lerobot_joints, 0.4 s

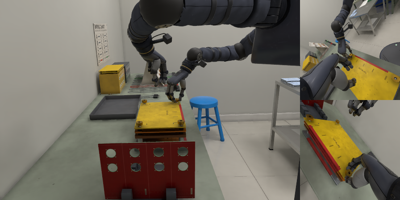R joints 52 21 -76 100 47 -58 14, 464 63 113, 0 0 -100, 48 87 0, 17, tips 15 32 124, 24 64 125, 6 63 125, -10 42 56, -22 42 51. L joints 96 75 -107 116 115 -53 -51, 418 251 238, 0 0 -100, -17 98 0, 32, tips 15 -23 124, 24 -70 125, 6 -70 125, -10 -40 66, -21 -40 59. Torso joints 765. Base. Camera -167 980 448, 63 -72 -29, -76 -65 -5
{"right_j1.pos": 52.2, "right_j2.pos": 21.5, "right_j3.pos": -76.3, "right_j4.pos": 100.3, "right_j5.pos": 46.7, "right_j6.pos": -58.0, "right_j7.pos": 14.4, "right_grip.pos": 18, "right_thumb_x.pos": 14.8, "right_thumb_y.pos": 31.6, "right_thumb_z.pos": 124.0, "right_index_x.pos": 23.8, "right_index_y.pos": 63.7, "right_index_z.pos": 124.9, "right_middle_x.pos": 6.0, "right_middle_y.pos": 63.4, "right_middle_z.pos": 124.6, "right_ring_x.pos": -9.9, "right_ring_y.pos": 42.5, "right_ring_z.pos": 55.9, "right_little_x.pos": -22.1, "right_little_y.pos": 41.9, "right_little_z.pos": 51.0, "left_j1.pos": 96.3, "left_j2.pos": 75.4, "left_j3.pos": -106.9, "left_j4.pos": 116.0, "left_j5.pos": 115.4, "left_j6.pos": -53.1, "left_j7.pos": -51.4, "left_grip.pos": 33, "left_thumb_x.pos": 14.8, "left_thumb_y.pos": -23.4, "left_thumb_z.pos": 123.9, "left_index_x.pos": 23.6, "left_index_y.pos": -70.2, "left_index_z.pos": 125.4, "left_middle_x.pos": 6.4, "left_middle_y.pos": -70.3, "left_middle_z.pos": 125.5, "left_ring_x.pos": -9.8, "left_ring_y.pos": -40.0, "left_ring_z.pos": 66.1, "left_little_x.pos": -21.4, "left_little_y.pos": -39.5, "left_little_z.pos": 59.1, "t1.pos": 764.7, "forward.pos": 0.0, "left.pos": 0.0, "turn_left.pos": 0.0}

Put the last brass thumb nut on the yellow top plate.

{"right_j1.pos": 52.2, "right_j2.pos": 21.5, "right_j3.pos": -76.2, "right_j4.pos": 100.4, "right_j5.pos": 46.7, "right_j6.pos": -58.1, "right_j7.pos": 14.4, "right_grip.pos": 29, "right_thumb_x.pos": 15.0, "right_thumb_y.pos": 25.5, "right_thumb_z.pos": 124.2, "right_index_x.pos": 24.1, "right_index_y.pos": 69.9, "right_index_z.pos": 125.3, "right_middle_x.pos": 6.0, "right_middle_y.pos": 69.3, "right_middle_z.pos": 125.0, "right_ring_x.pos": -9.9, "right_ring_y.pos": 42.1, "right_ring_z.pos": 56.8, "right_little_x.pos": -21.7, "right_little_y.pos": 41.9, "right_little_z.pos": 50.9, "left_j1.pos": 96.3, "left_j2.pos": 75.4, "left_j3.pos": -106.9, "left_j4.pos": 116.0, "left_j5.pos": 115.4, "left_j6.pos": -53.1, "left_j7.pos": -51.4, "left_grip.pos": 33, "left_thumb_x.pos": 14.7, "left_thumb_y.pos": -22.9, "left_thumb_z.pos": 124.1, "left_index_x.pos": 23.6, "left_index_y.pos": -70.3, "left_index_z.pos": 125.4, "left_middle_x.pos": 6.4, "left_middle_y.pos": -70.6, "left_middle_z.pos": 125.6, "left_ring_x.pos": -9.8, "left_ring_y.pos": -40.0, "left_ring_z.pos": 66.2, "left_little_x.pos": -20.9, "left_little_y.pos": -39.6, "left_little_z.pos": 58.6, "t1.pos": 764.6, "forward.pos": 0.0, "left.pos": 0.0, "turn_left.pos": 0.0}
